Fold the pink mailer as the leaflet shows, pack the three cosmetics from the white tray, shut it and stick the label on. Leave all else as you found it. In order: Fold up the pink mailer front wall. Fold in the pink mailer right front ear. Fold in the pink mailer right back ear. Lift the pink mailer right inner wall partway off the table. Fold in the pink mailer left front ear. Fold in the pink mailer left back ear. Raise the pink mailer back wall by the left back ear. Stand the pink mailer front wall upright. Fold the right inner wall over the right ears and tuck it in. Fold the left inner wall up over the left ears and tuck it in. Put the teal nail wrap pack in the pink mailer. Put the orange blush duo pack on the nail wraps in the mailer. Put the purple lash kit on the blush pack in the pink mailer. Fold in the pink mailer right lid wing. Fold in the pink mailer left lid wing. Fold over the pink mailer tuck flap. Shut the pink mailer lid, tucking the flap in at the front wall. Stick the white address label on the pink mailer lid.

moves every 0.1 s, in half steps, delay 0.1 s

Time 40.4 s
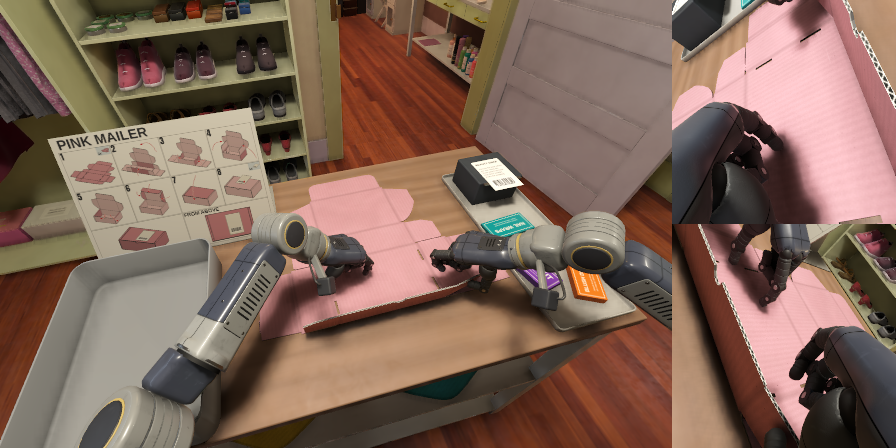C548 R546632334485599508412483545029t516516607i516577607m506544575r490540566l478539560e639615287 L496642340499600501412500453048t514496623i515410624m506456574r490460566l478461560e434603264

R443486486502450502500 L500502496i500500501
R443492474502452500500e467474550 Li500501501
R448500463500454500500t499501500e467480542
R457510455500454500500 Lt502500500
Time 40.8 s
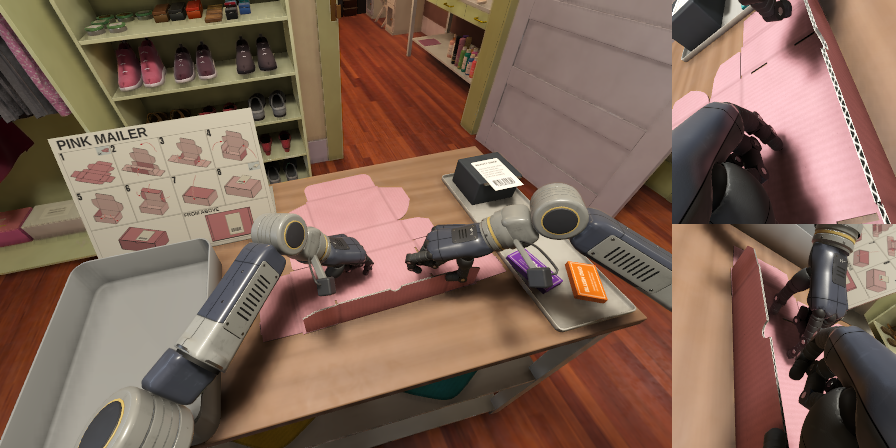C548 R533629330483599502402483510029t517517607i516577607m506544575r490540566l478539560e632609298 L496642340500600501412500453048t513496623i514409624m506456574r490460566l478461560e434603263

R469516452500458500500 Lt501500500i501502500
R479516453500464500500
R483518457498470500500i500500501 Lt500499500
R486514467498476500500t494502499
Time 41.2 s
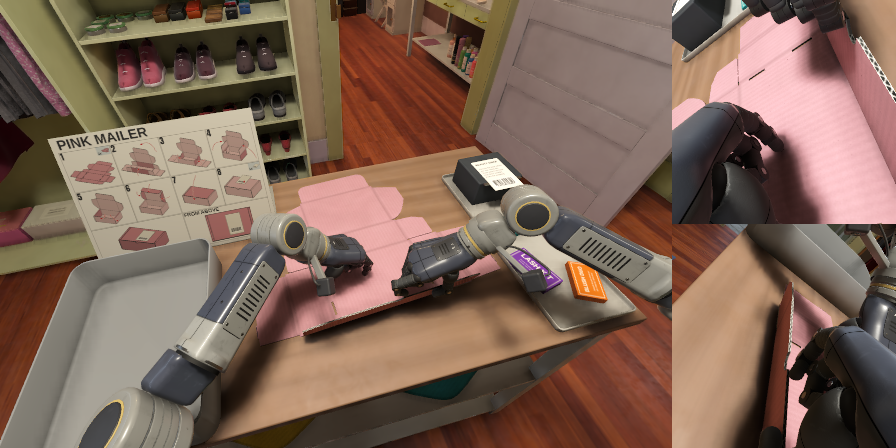C548 R527632321483598497403483482030t522516607i516577607m506544575r490540566l478539560e627610300 L496642340500600501412500453047t514496623i515412624m506456574r490460566l478461560e434603263

R491510475500482500500t490502499
R495506486t489502499 Lt500499499
Li501498499
R500504502500496498500t493502499 Lt500499499
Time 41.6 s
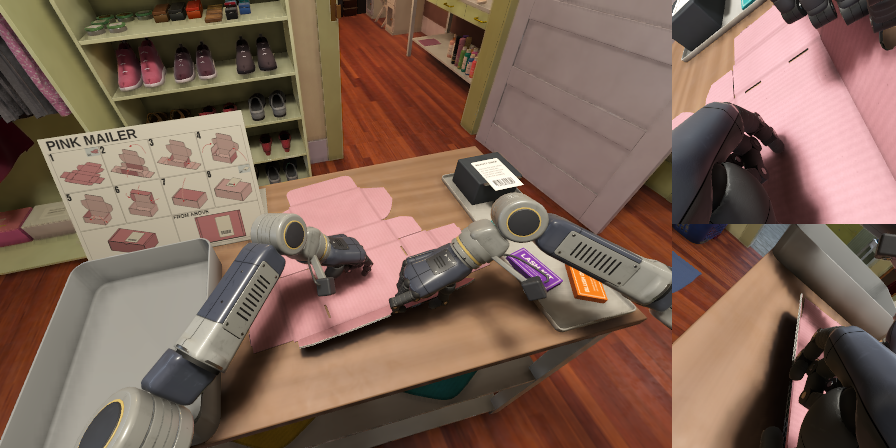C548 R526633317482598495405482474029t516517607i516577607m506544575r490540566l478539560e626611301 L496642340500600501412500453046t514496623i515412624m506456574r490460566l478461560e434603263

Lt501500501i501498500
Lt500500501
R502500498t501500500
hold
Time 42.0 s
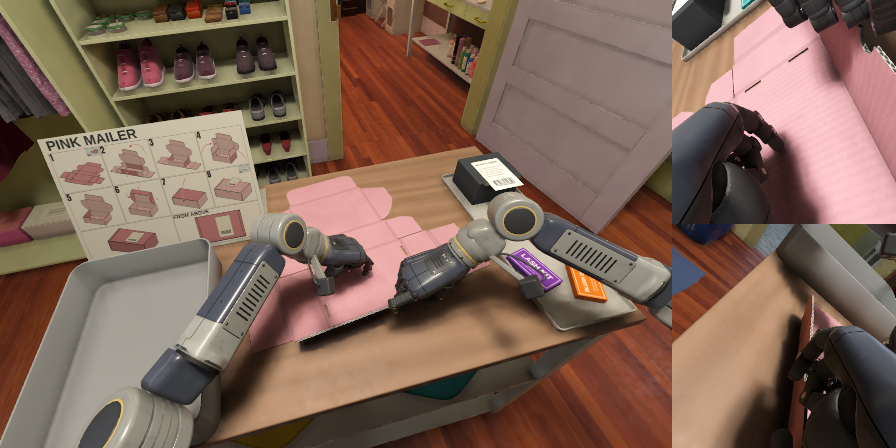C548 R525634317483598495405482473027t511518606i516577608m506544575r490540566l478539560e625611301 L496642340499600501412500453047t514495623i516410624m506456574r490460566l478461560e434602263

R502500496t503499501 Lt501501500i500499500
Rt504499501
R502500496 Li499499500
hold
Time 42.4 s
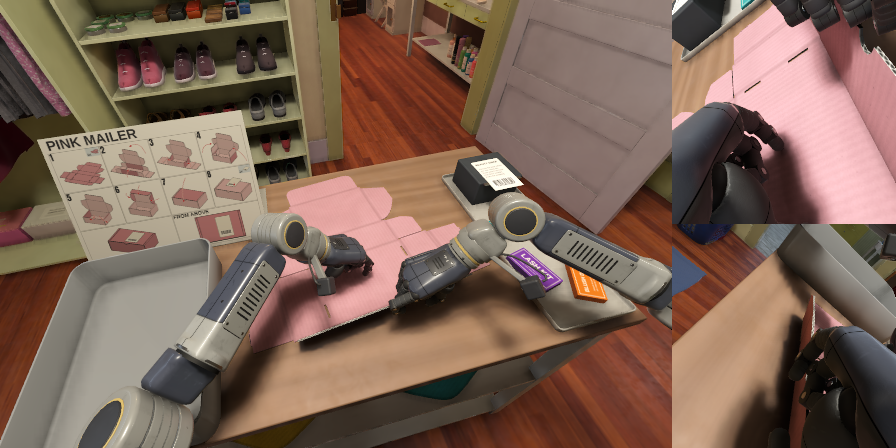C548 R526634317483598495405482473028t514518607i516577608m506544575r490540566l478539560e626611301 L496642340499600501412500453047t514495623i516410624m506456574r490460566l478461560e434602264

hold
R497494516 Lt501501499
R494488536
R491484556500498500500e478472531 Lt500501500
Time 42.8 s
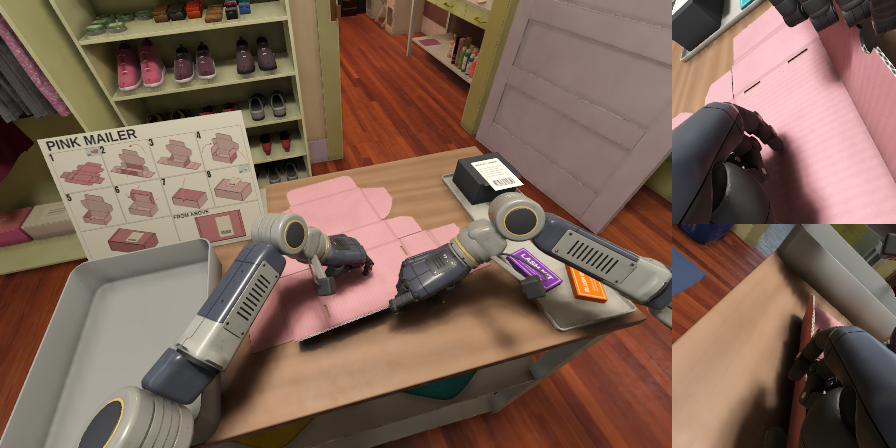C548 R525633319483598495405482473028t516517607i516577608m506544575r490540566l478539560e624610303 L496642340500600501412500453047t515496623i515410624m506456574r490460566l478461560e434603263

R494482570e476466535 Li500501500
R514482573e487472523 Lt499500501i500501500
R536484570t499499500e499478512
R541490575e497478514
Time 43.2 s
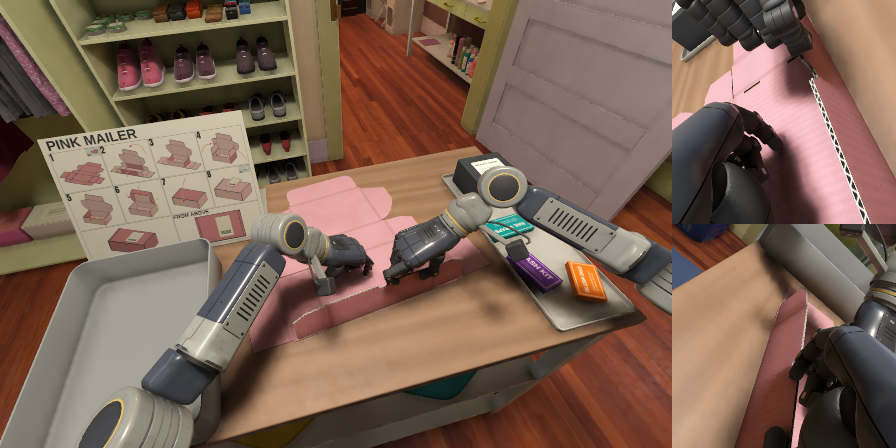C548 R526629334483598495406482472028t517518607i516577608m506544575r490540566l478539560e621603308 L496642340500600501412500453047t515495623i514410624m506456574r490460566l478461560e434602264

R533498580e487476519 Li501501500
R523506582500500498500
R517512583502502496500
R517516583502504496500
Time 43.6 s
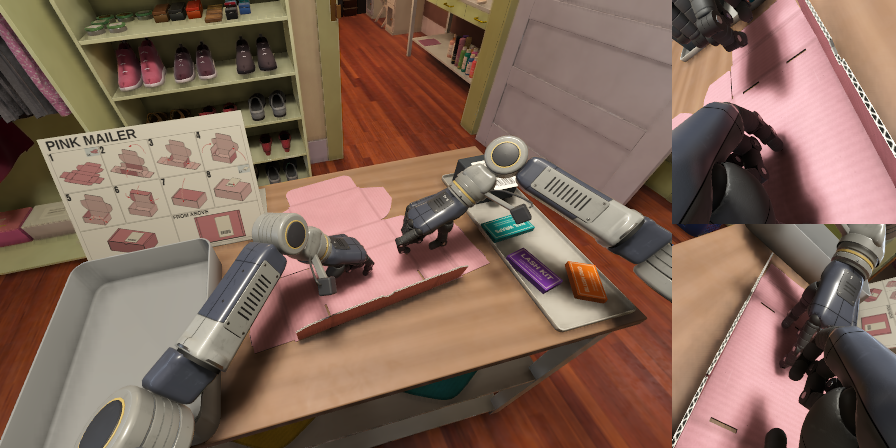C548 R533629349484598495406483472029t516517607i516577608m506544575r490540566l478539560e619599311 L496642340499600501412500453047t515496624i515410624m506456574r490460566l478461560e434602264

R517520581502504496500 Lt499501499
R515524579502504496500
R513530575
R510530561 Lt497500500
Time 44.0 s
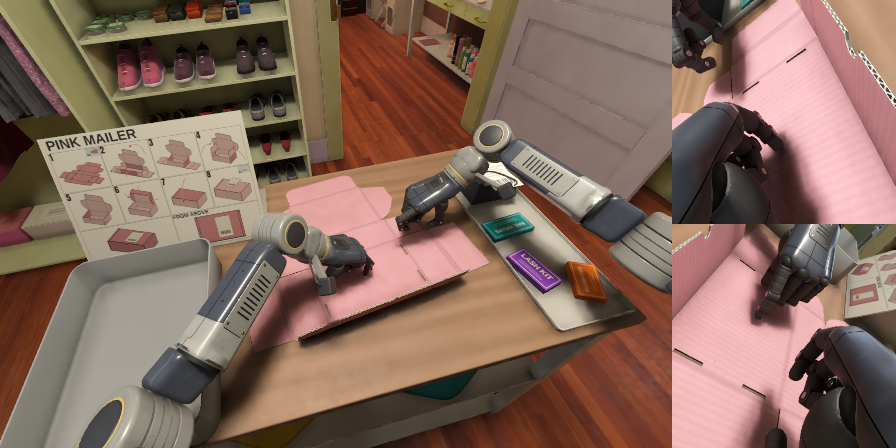C548 R536635370486599496404485474029t516517607i516577608m506544575r490540566l478539560e605592317 L496642340500600501412500453047t514496623i515410624m506456574r490460566l478461560e434603263

R507528545 Li500501501
R506524536
R503526520502502498500
R502522504 Lt501500500i500501500
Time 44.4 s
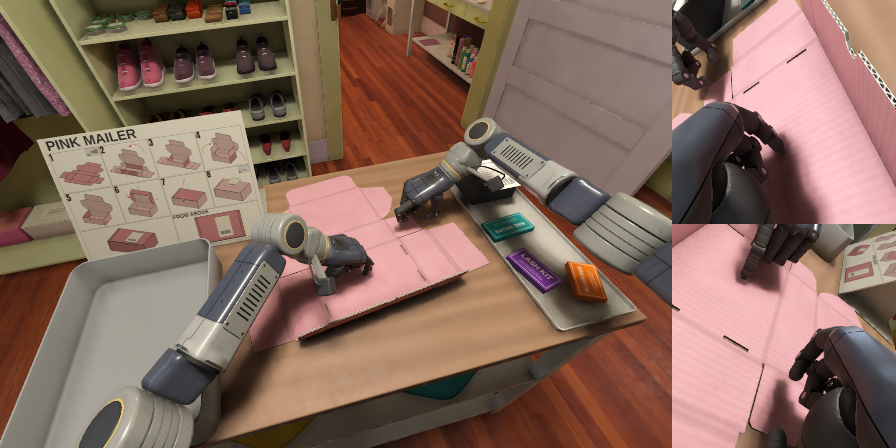C548 R538640379486599496404485474029t516517607i516577608m506544575r490540566l478539560e592586320 L496642340500600501412500453047t512496623i515411624m506456574r490460566l478461560e434603263

Lt502500501
Lt503500501
hold
Lt503500500i500501500
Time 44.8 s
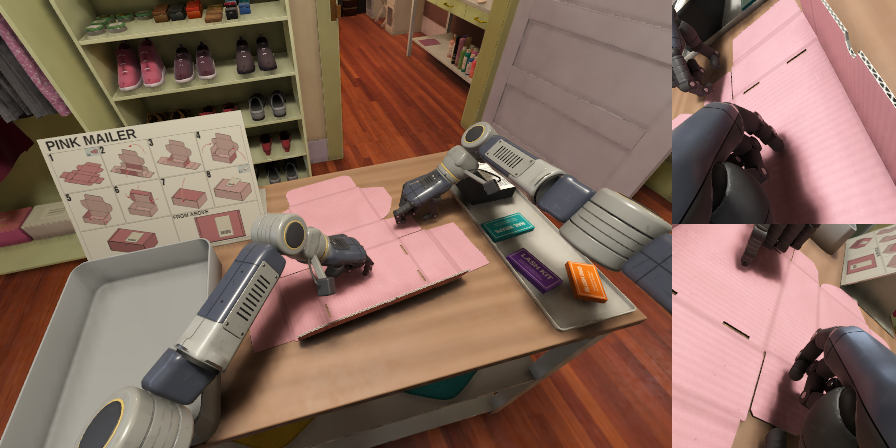C548 R538643380487599497404486475029t516517607i516577608m506544575r490540566l478539560e589585320 L496642340500600501412500453047t512496623i515411624m506456574r490460566l478461560e434603263

Lt503500500
hold
R500498494 Lt503500500
R497490484500502498500 L500500496500496500500
R494482474502506496500 L500498496498492500500t503500499i500502500
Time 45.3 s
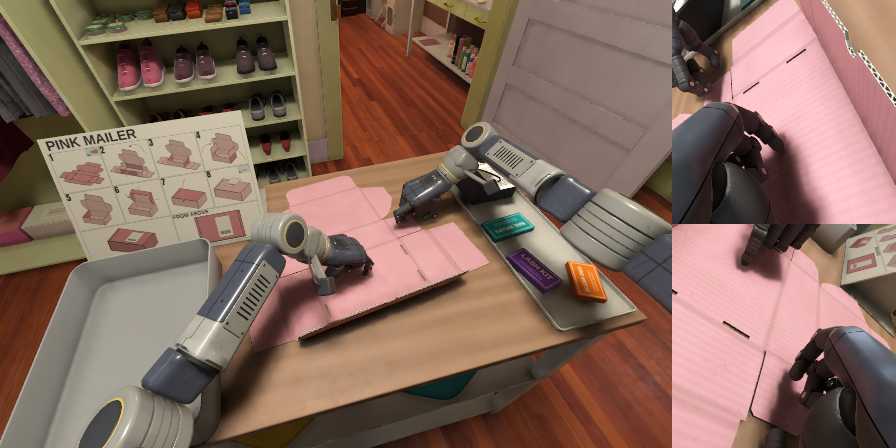C548 R538643380487599497404487475029t516517607i516577608m506544575r490540566l478539560e589586320 L496642340500600501412500453047t514496623i515410624m506456574r490460566l478461560e434602263

R492480461502508494500e573526492 L500496496498490500500t501500500
R489484447500508494500 L498492496500488500500
R486490435500510492500 L498490496500486500500i500499500
R483498421500514492500 L497490486500484500500
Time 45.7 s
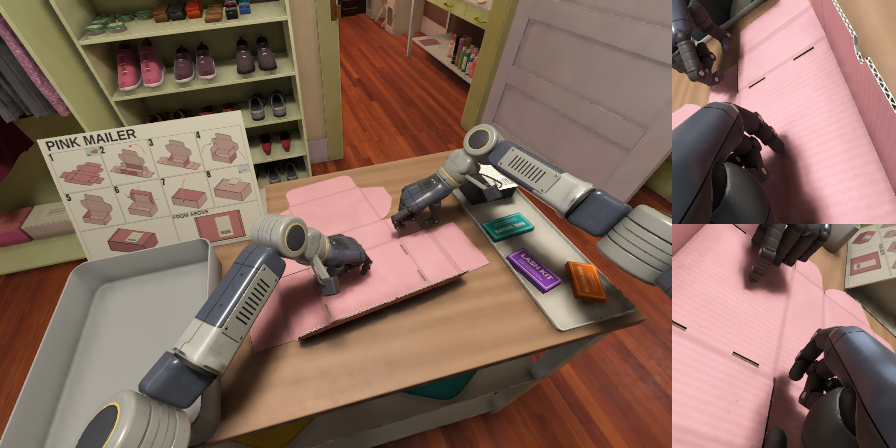C548 R536640371492600498402492481029t516517607i516577608m506544575r490540566l478539560e605592317 L495641339500600500416500446046t515496623i515412624m506456574r490460566l478461560e433603262

R481504411500516494500 L491490475500482500500e486498475
R484506407500514494500 L488492463500486498500e484502465
R485506411500514494500 L487496455500490500500e487508457
R489508423500512496500 L489502453e489510457
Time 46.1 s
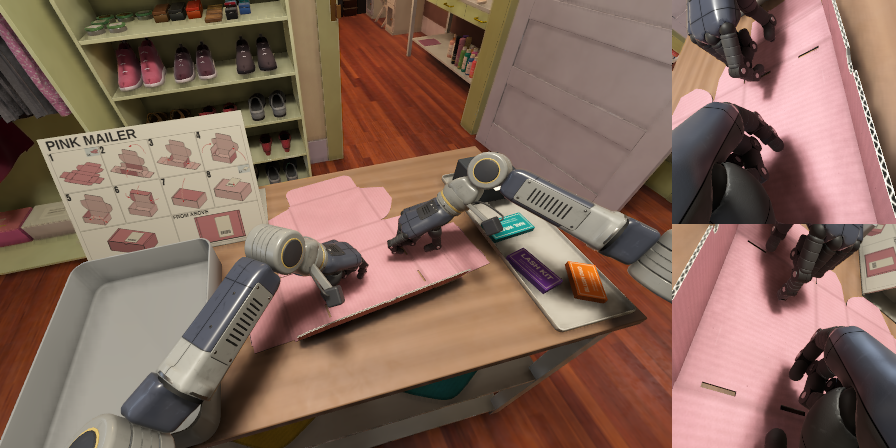C548 R532641350498600500400498494029t516517607i516577608m506544575r490540566l478539560e620601310 L493640332500600500423500436047t515496623i515411624m506456574r490460566l478461560e430603254

R496512438500510498500 L493506455500498500500e492510461
R503514450500508498500 L498506460
R509514456e521510483 L504504466
R508510460500506500500 L504502472498506500500
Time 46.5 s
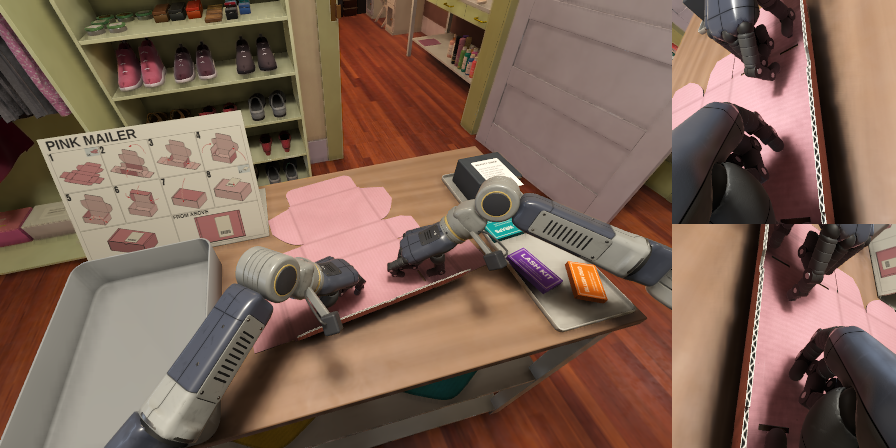C548 R532644339500600501400500499029t516517607i516577608m506544575r490540566l478539560e625604305 L492641323500600500424500436047t515496623i515411624m506456574r490460566l478461560e428606246

R506504462500512500500 L499500478498512500500
R505500458498516500500 L497498480500514500500
R503498456498516500500t501500500 L497498482500516500500
R504498460500514500500 L499498482500516500500
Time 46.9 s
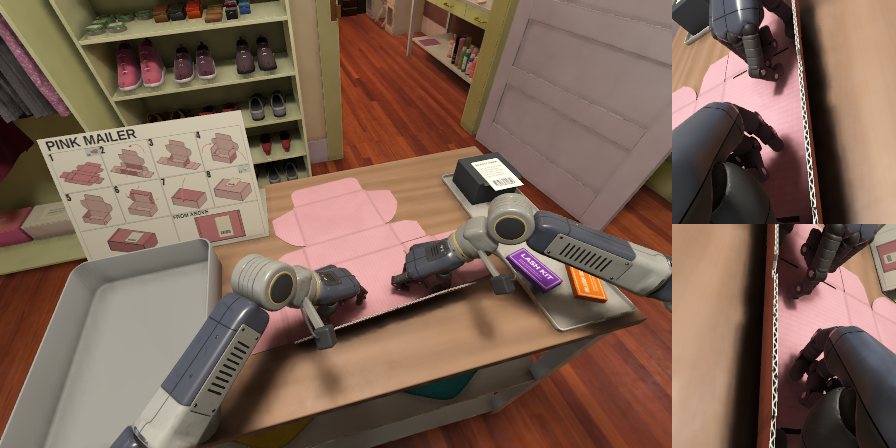C548 R533645330500600500400500510029t515517607i516577608m506544575r490540566l478539560e630607301 L492641319500600500417500444047t515495623i515411624m506456574r490460566l478461560e428606243

R504498464500514500500 L499500484500514500500
R502500472500510500500 L499500488500510500500
R501498484500506500500e506500496
R500488496500502502500e504494502 L499496512500502500500
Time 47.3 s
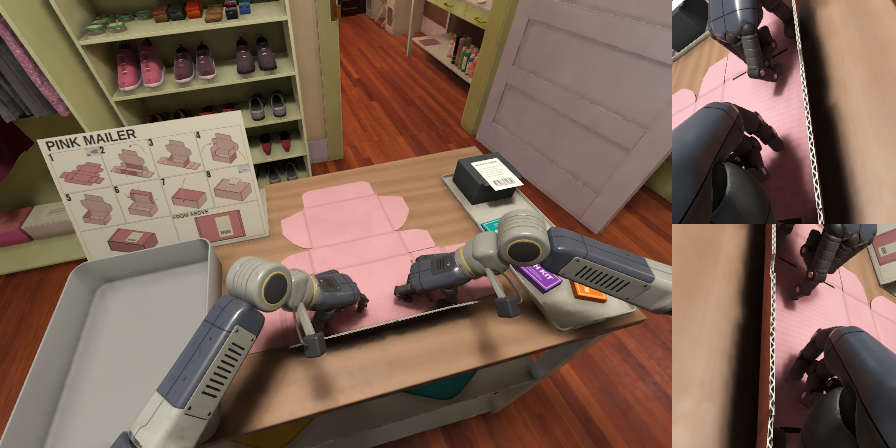C548 R533644325500600500402500517029t516517607i516577608m506544575r490540566l478539560e631609299 L492641317500600500413500450047t515495623i515411624m506456574r490460566l478461560e428606243

R502476506502500504500e504490506 L502490532
R501458510502500508500 L503486556
R502442508501502512500 L502484572e508474569
R506436502503502514500 L502492566
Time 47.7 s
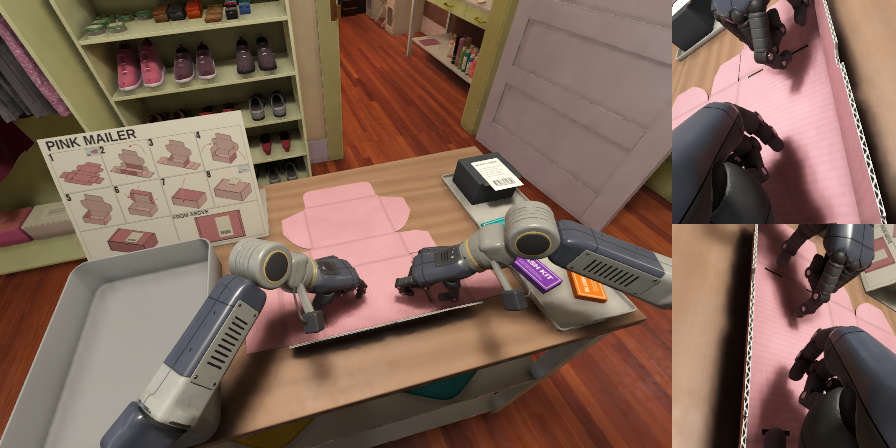C548 R533638326495600501402495518029t516517607i516577608m506544575r490540566l478539560e632607299 L491639326500600499413500450047t515495623i515411624m506456574r490460566l478461560e428604249

R510436495505504516500 L505504550
R509444491503504514500 L506506526
R507458490501504510500
R502476494502502506500 L500500498
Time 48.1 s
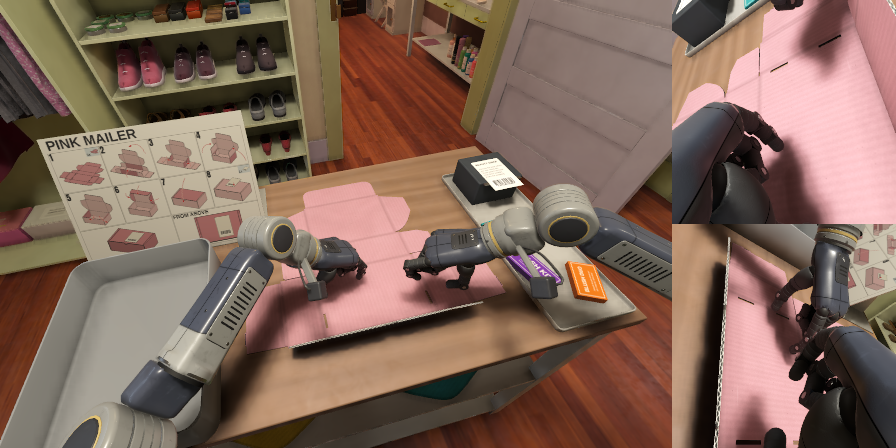C548 R534624326484599504404484521029t516517607i516577608m506544575r490540566l478539560e636606297 L492639336500600500413500450047t515495623i515411624m506456574r490460566l478461560e431601259

hold
hold
hold
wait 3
R500498498 L500498496
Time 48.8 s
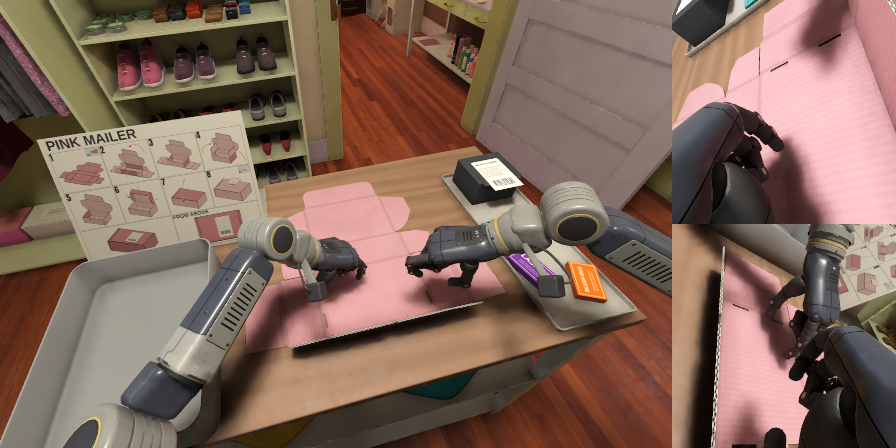C548 R534623326483598504404482521029t516517607i516577608m506544575r490540566l478539560e636607297 L492639335500600500413500450047t515495623i515411624m506456574r490460566l478461560e431601259

hold
hold
R506500492500506500500 L497508512500496500500
R513500489500514500500e513500487 L493518522500494500500
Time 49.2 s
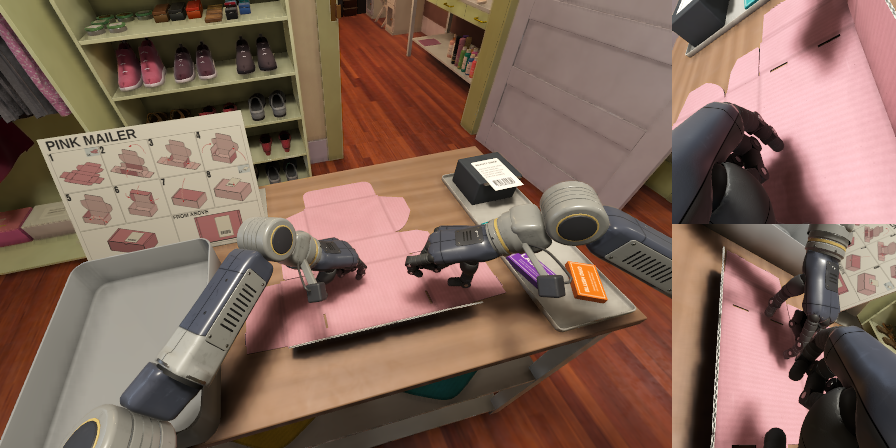C548 R534623326483598504404483522029t516517607i516577608m506544575r490540566l478539560e636606297 L492639335500600500413500450047t515495623i515411624m506456574r490460566l478461560e430601259

R519500485500524500500e519506479 L495526516
R525500482500534500500e518512473 L500530504
R532502474500542500500e516520467 L500536498t498499500
R534502474500546500500e512524467 L498546498t498499500
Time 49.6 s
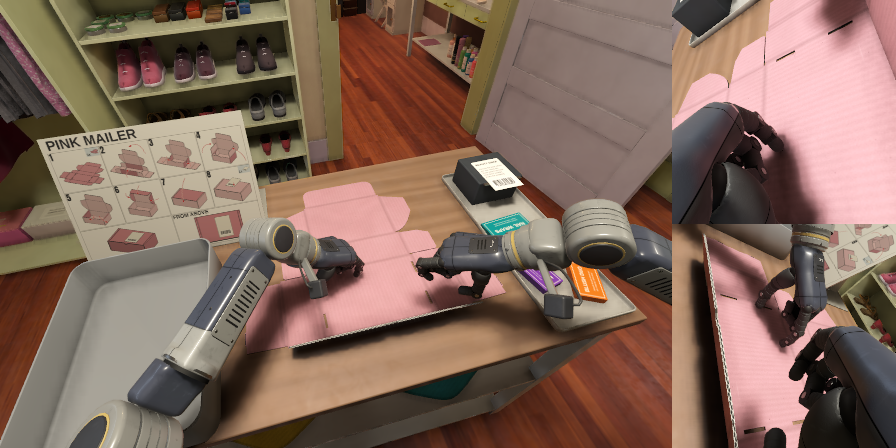C548 R539623322484598508411482541029t516517607i516577608m506544575r490540566l478539560e640608292 L491642339500600500415500448048t515497623i515411624m506456574r490460566l478461560e432602260

R535502478498548500500e506526470 L498548498
R533508484498548500500e500528474 Lt498498500
R522534499500536500500e498532466
R509558517500520500500e501532458 Lt498497500
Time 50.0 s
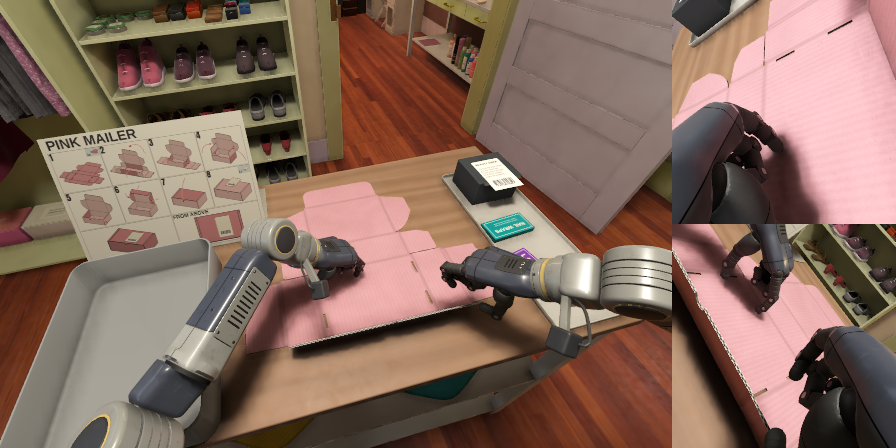C548 R547625317487598513430481569029t516517607i516577608m506544575r490540566l478539560e641614285 L492642338500600501415500447048t515497623i515412624m506456574r490460566l478461560e432602261

R500564536498506498500e502520468 Li501498501
R493554550498494498500e505502490
R485526555500480498500 Lt498496500
R476496557500468500500
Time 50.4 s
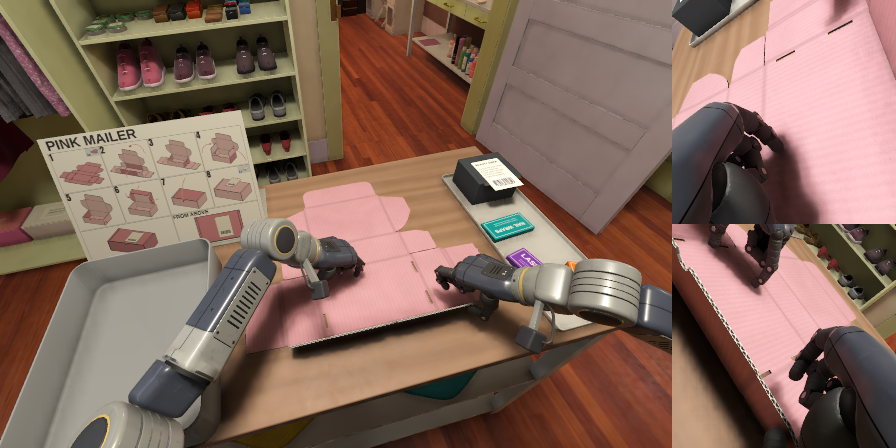C548 R547637325488598512429483568029t516516607i516577608m506544575r490540566l478539560e642616280 L492642338500600501415500447048t514497623i515412624m506456574r490460566l478461560e432602261

R465482552500458500500
R455480545500452500500 Lt498495499
R446480529500450500500t499501499 Li501497501
R439484512500448502500 Lt497495499
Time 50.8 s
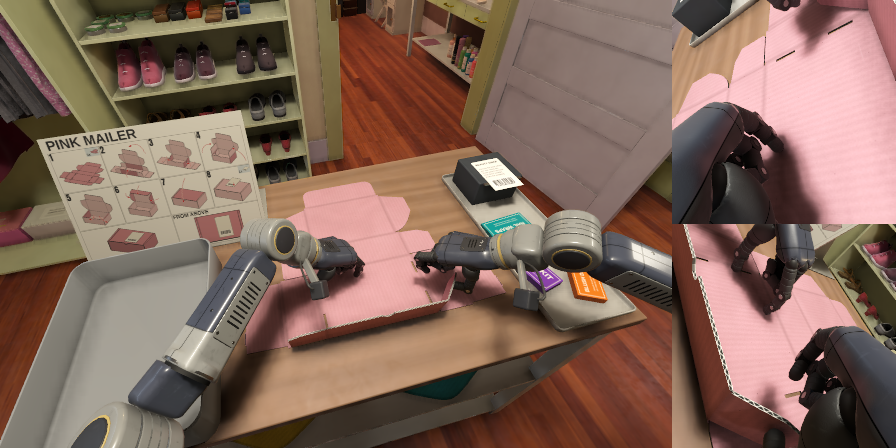C548 R538632334485599508410483541029t517516607i516577608m506544575r490540566l478539560e640605295 L491642338500600501415500447048t515497623i515411624m506456574r490460566l478461560e432602260

R434488494500448502500
R437492480500448500500t499501499
R446500465500450500500
R455508455498452500500e460494528 L500548500t497496500
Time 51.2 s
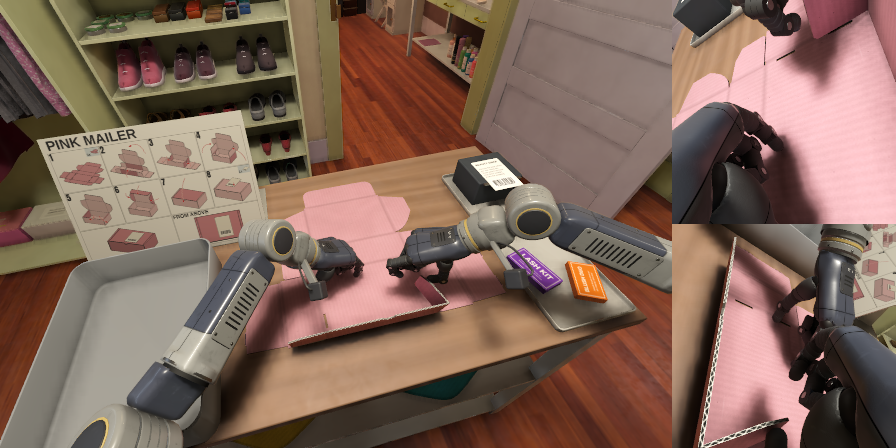C548 R526630330483598502402483508028t515517606i516577608m506544575r490540566l478539560e632602303 L491642338500600501415501447048t515496623i515410624m506456574r490460566l478461560e432602260

R467512454498456500500 Li501499500
R479512457500462500500t501500500
R486510465500472500500 Lt497496500
R491508477498482500500
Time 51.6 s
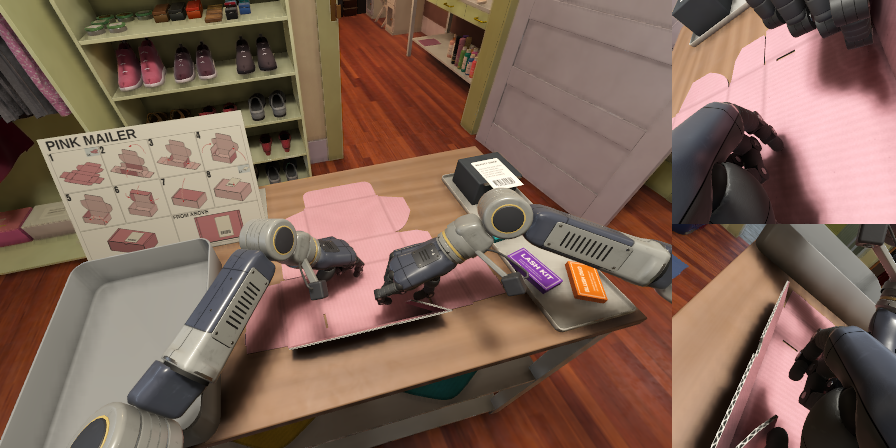C548 R519632319483598497404483477028t515518606i516577608m506544575r490540566l478539560e625602307 L491642338500600500415500447048t515496623i515411624m506456574r490460566l478461560e432602261

R495506490498490500500
Rt501499500 Lt497495500
hold
hold
hold
